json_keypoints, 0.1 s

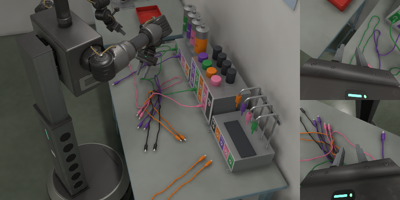R 409 -67 117, -60 -18 -78, -28 96 0, 34. L 535 300 158, 58 0 -82, 0 -100 0, 34. Base. Camera -487 -1296 1420, 44 56 -70, 79 -62 -1
{"right": {"points": [481.0, -45.5, 210.4, 416.7, -92.8, 116.7, 401.4, -40.7, 116.7]}, "left": {"points": [465.4, 300.1, 256.4, 534.8, 273.3, 158.4, 534.6, 327.6, 158.4]}, "base": [0.0, 0.0, 0.000]}

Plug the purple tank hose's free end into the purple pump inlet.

{"right": {"points": [458.8, 4.0, 194.8, 388.4, -32.1, 100.5, 381.5, 21.7, 100.7]}, "left": {"points": [465.6, 300.2, 256.3, 534.9, 273.3, 158.3, 534.7, 327.6, 158.3]}}
